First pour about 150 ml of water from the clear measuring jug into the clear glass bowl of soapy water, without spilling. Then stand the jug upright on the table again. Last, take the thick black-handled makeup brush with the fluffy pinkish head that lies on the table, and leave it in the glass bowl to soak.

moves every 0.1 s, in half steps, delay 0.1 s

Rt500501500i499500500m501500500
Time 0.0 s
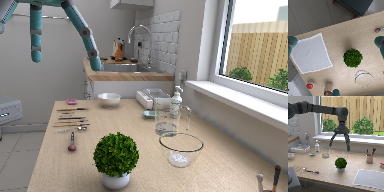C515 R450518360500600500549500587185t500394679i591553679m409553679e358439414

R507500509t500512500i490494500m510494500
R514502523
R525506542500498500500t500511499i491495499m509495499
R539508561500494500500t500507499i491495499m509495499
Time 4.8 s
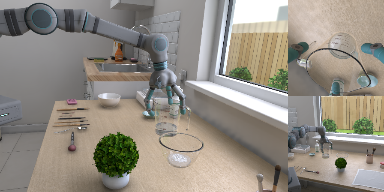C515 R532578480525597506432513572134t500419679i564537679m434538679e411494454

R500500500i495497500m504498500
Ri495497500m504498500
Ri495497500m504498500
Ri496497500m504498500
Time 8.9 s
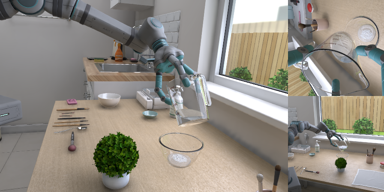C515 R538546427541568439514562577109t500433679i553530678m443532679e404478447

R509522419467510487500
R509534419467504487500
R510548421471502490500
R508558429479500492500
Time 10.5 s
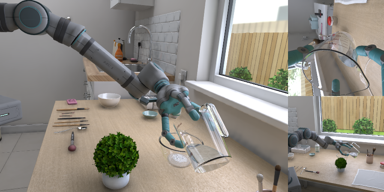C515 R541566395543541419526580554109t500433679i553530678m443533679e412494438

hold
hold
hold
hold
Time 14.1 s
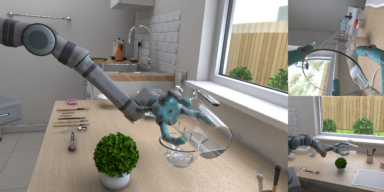C515 R539562400546497411538591517109t500434679i553530678m443533679e415510441

hold
R500498500498500498500
hold
R500500498500500500500
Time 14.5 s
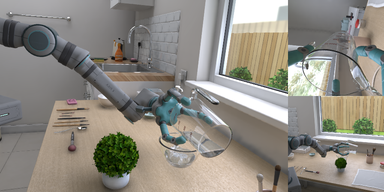C515 R539562400546495411539591515109t500434679i553531678m443533679e415511441

R502498498504500502500m529488494
R502500496510500503500
R502500494514500505500
R501502492519500507500t500521497i469482492m532481493
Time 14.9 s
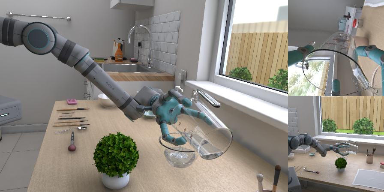C515 R539562400546501411538590520109t500434679i553531678m443533679e415509440

R503504490525500508500
R505502486529500510500
R505502486529500512500
R503502490527500510500
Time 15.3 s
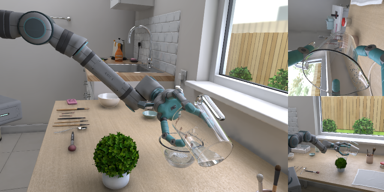C515 R540564397545521413532587538109t500434679i553530679m443533679e413502440

R502504494521500506500
R502500496510500503500
R500500498504500502500
R500496500
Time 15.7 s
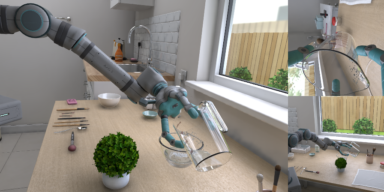C515 R541566396544534417528583548109t500434679i553530679m443533679e412496438

hold
hold
hold
hold
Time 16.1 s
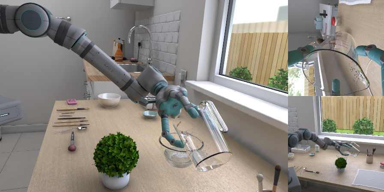C515 R541565396544534417528583549109t500434679i553530679m443533679e412496438

hold
hold
hold
hold
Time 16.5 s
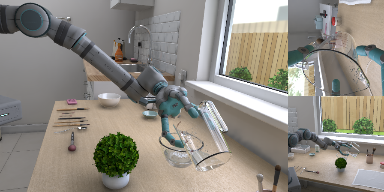C515 R541565396544534417528583549109t500434679i553530679m443533679e412496438

hold
hold
hold
hold
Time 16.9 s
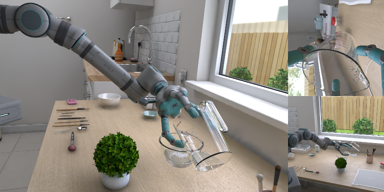C515 R541565396544534417528583549109t500434679i553530679m443533679e412496438

hold
hold
hold
R498498502492500497500
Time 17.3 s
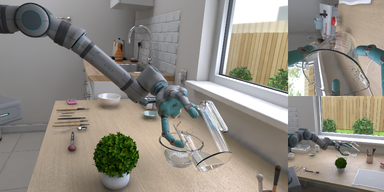C515 R541565396544534417528583549109t500434679i553530679m443533679e412496438

R496496506481500493500
R497496510475500492500
R497494510473500492500
R497496510473500490500
